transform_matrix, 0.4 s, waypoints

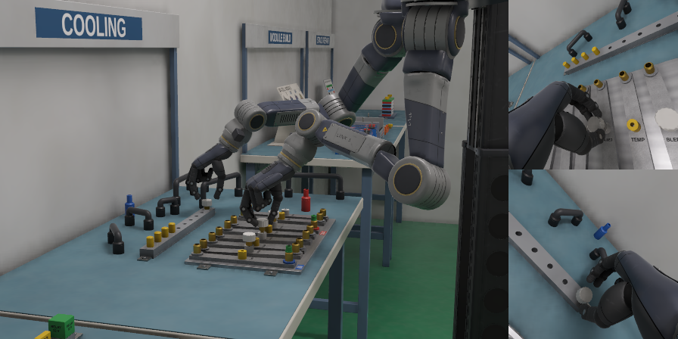R 573 -166 60, 0 0 -100, 100 2 0, 35, tips 15 22 124, 23 71 125, 7 72 126, -10 40 66, -21 39 60. L 420 92 60, 0 0 -100, -98 -18 0, 18, tips 15 -30 124, 24 -62 125, 6 -64 125, -10 -43 56, -22 -42 51. Base. Camera 379 1584 440, 4 -98 -18, -100 -4 0
right matrix: -0.025 1.000 0.003 0.573 1.000 0.025 -0.002 -0.166 -0.002 0.003 -1.000 0.060; gripper: 0.035; thumb: 0.015 0.022 0.124; index: 0.023 0.071 0.125; middle: 0.007 0.072 0.126; ring: -0.010 0.040 0.066; little: -0.021 0.039 0.060
left matrix: 0.184 -0.983 0.002 0.420 -0.983 -0.184 0.003 0.092 -0.002 -0.003 -1.000 0.060; gripper: 0.018; thumb: 0.015 -0.030 0.124; index: 0.024 -0.062 0.125; middle: 0.006 -0.064 0.125; ring: -0.010 -0.043 0.056; little: -0.022 -0.042 0.051
base: 0.000 0.000 0.000

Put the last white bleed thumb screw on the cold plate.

right matrix: -0.032 0.999 0.006 0.572 0.999 0.032 -0.002 -0.165 -0.002 0.006 -1.000 0.044; thumb: 0.014 0.022 0.124; little: -0.022 0.039 0.060
left matrix: 0.175 -0.985 0.006 0.419 -0.985 -0.175 -0.005 0.093 0.005 -0.005 -1.000 0.059; gripper: 0.003; thumb: 0.016 -0.052 0.117; index: 0.022 -0.052 0.122; middle: 0.005 -0.052 0.120; ring: -0.010 -0.044 0.055; little: -0.021 -0.042 0.051
